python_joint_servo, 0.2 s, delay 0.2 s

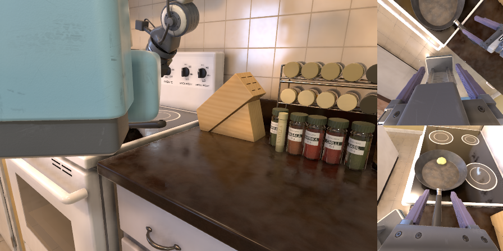R joints 22 37 128 100 41 21, 720 -192 1080, 53 49 -69, 68 -73 0, 56. L joints -35 16 99 0 65 35, 608 -47 1252, 0 0 -100, 0 -100 0, 80. Torso joints 879. Camera 32 -274 1176, 96 -9 -28, -10 -100 0
right.servo_j([0.382, 0.644, 2.233, 1.747, 0.721, 0.365])
right.gripper.move(0.056)
left.servo_j([-0.616, 0.272, 1.736, 0.000, 1.134, 0.616])
left.gripper.move(0.080)
torso.move(0.879)

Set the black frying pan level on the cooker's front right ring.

right.servo_j([0.409, 0.555, 2.251, 1.637, 0.722, 0.475])
